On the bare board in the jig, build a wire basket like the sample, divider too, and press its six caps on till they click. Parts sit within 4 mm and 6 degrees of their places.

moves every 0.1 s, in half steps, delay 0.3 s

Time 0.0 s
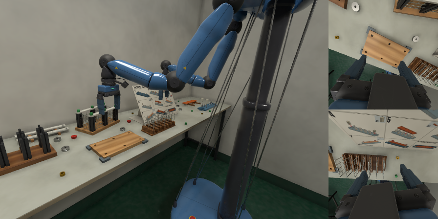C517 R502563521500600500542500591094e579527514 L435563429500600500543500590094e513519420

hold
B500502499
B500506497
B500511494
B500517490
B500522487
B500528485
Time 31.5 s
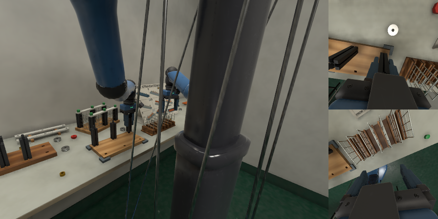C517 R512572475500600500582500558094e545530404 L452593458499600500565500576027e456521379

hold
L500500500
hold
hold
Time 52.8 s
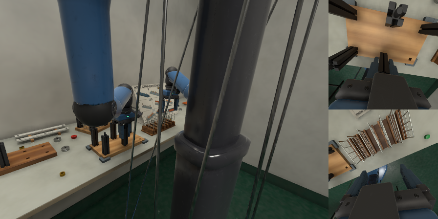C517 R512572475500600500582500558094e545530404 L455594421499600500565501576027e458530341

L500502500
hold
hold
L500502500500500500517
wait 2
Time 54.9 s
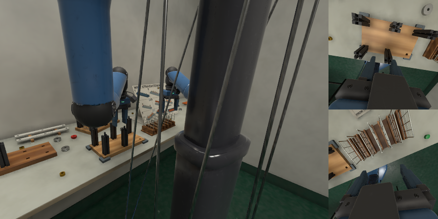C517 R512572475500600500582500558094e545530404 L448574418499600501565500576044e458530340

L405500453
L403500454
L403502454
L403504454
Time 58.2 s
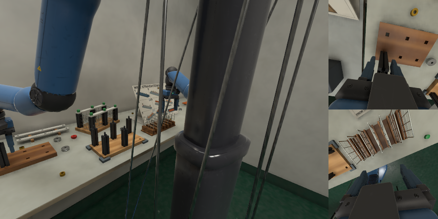C517 R511572475500600500582500558094e545530404 L352593372500600500564500576044e428524348

hold
L500500500500500500470
hold
hold
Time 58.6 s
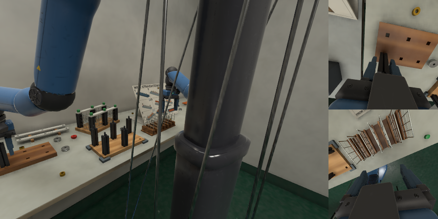C517 R512572475500600500582500558094e545530404 L352595372500600500564500576030e427524349

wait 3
L500486500
L502468499
L509450504
L517438510
L539440523
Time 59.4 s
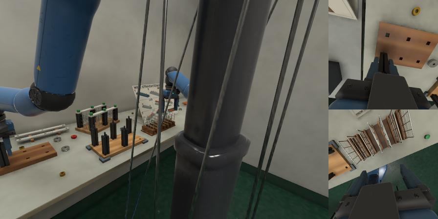C517 R512572475500600500582500558094e545530404 L352595372500600500565500576027e428524349

L561452535
L578462543500500500500
L588464549
L590466550
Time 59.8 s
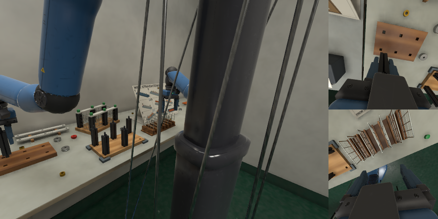C517 R511572475500600500582500557094e545530404 L356582375500600500564500576027e432526348

L588468551
L588468551
L588468551
L588468551502500499500
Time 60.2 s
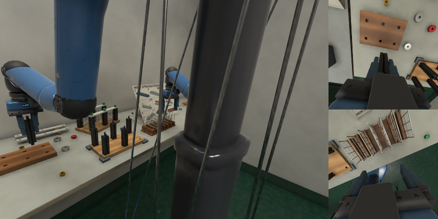C517 R512572475500600500582500557094e545530404 L372574384499600500564501576027e444529347

L589468553504500501500
L589472553507500502500
L591476552507500502500
L593484554
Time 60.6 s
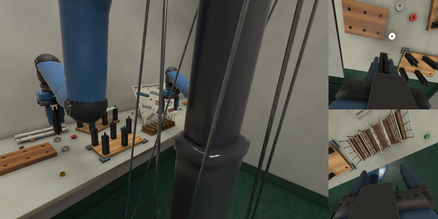C517 R512572475500600500582500558094e545530404 L391567395499600500564501576027e452530345

L591492554504500499500
L593498554503500497500
L595500555
L594500556501500496500
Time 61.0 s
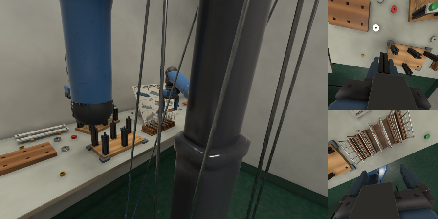C517 R512572475500600500582500558094e545530404 L414561408496600504564500576027e456530342

L593502554
L595500553501500496500
L595500553499500496500
L593502554497500497500
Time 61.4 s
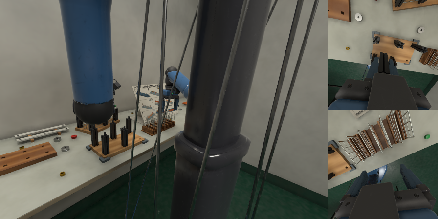C517 R512572475500600500582500558094e545530404 L434560420497600505564498576027e456530345

L588506551497500497500
L578516545495500497500
L566526538496500499500
L551542528498500499500
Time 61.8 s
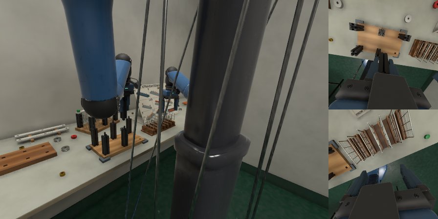C517 R512572475500600500582500558094e545530404 L455561431499600503564498577027e458529354

L536554519
L520566511500500500500
L507570504
L502556501
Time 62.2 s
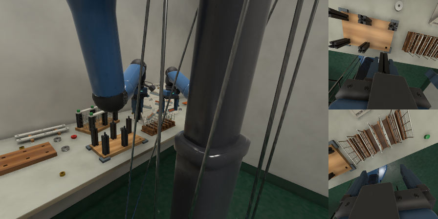C517 R512572475500600500582500558094e545530404 L469567439500600500564500577027e461527362

L500536500
L500516500
hold
hold
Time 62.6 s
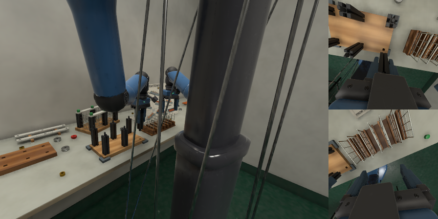C517 R512572475500600500582500558094e545530404 L472580441500600500564501577027e461527362

hold
L500500500
hold
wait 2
L499506498
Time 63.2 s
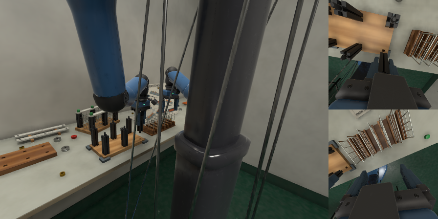C517 R512572475500600500582500558094e545530404 L472583441500600500564500577027e461527362

L501514498
L502524499
L502530499
L502530499
L501528498502502499500
L501524498
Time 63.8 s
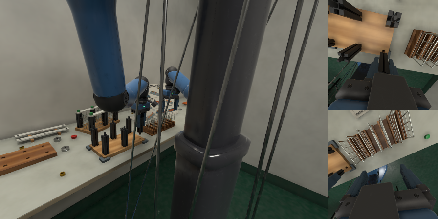C517 R512572475500600500582500558094e545530404 L472586441500600500564501577027e461527362

L500518500500500500500
L500514500
L500514500
L500510500
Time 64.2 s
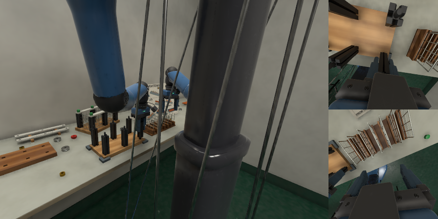C517 R512572475500600500582500558094e545530404 L472592441500600500565500576027e461527361

L500504500
L500502500
hold
hold
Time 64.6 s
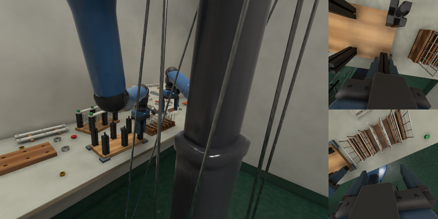C517 R512572475500600500582500558094e545530404 L472595441500600500565500576027e461527362

L500502500500500500517
hold
hold
hold
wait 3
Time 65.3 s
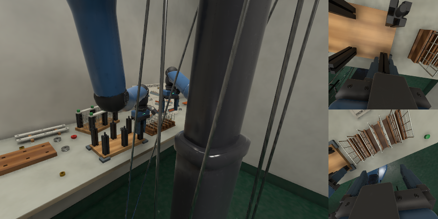C517 R512572475500600500582500558094e545530404 L472595441500600500565500576034e461527362

hold
R487500497500496500460 L499480498
R470500496500492500460 L499460498
R447500494500488500460 L500434500
R429504490500484500460 L498416501
